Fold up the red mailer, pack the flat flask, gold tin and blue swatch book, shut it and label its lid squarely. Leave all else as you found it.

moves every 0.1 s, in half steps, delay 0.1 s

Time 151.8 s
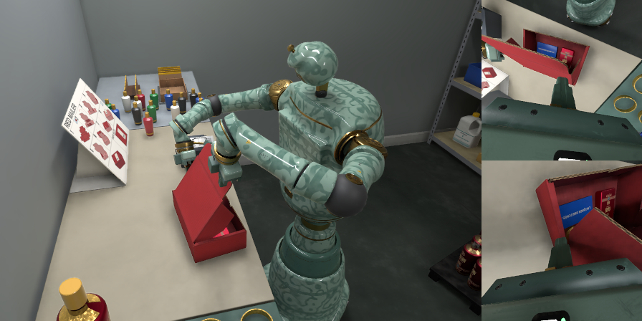C534 R454701506517588455532452418000e470662596 L485650450489596527535530411000e547615399

L463500604489500495500
L463502606492500497500
L463504606492500499500
L462504608492500499500
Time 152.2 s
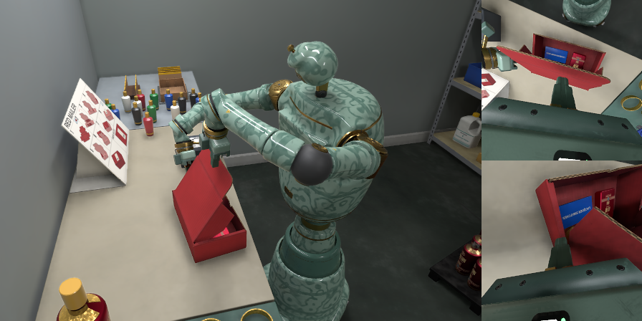C534 R454701506517588455532452418000e470662596 L477650472493598519536520409000e532608416

L461504606492500497500
L469508599494500497500
L503526574
L540548543
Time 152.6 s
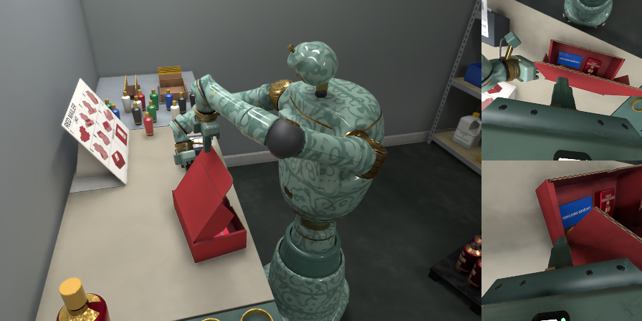C534 R454701506517588455532452418000e470662596 L471652493495599513537513408000e523606434

L562560522
L564564522
L556572521
L546582518
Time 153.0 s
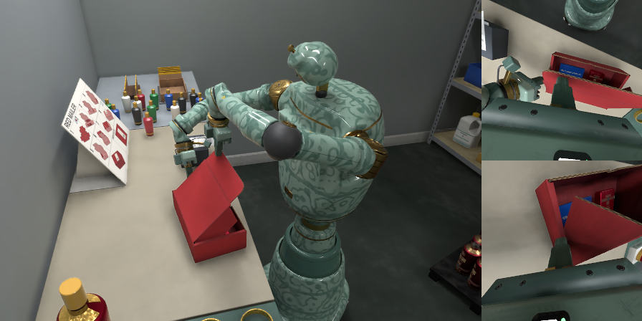C534 R454701506517588455532452418000e470662596 L483664499494599513537514408000e523609430

L539584514
L535586513e484546497
L533588513e484552499
L529588511
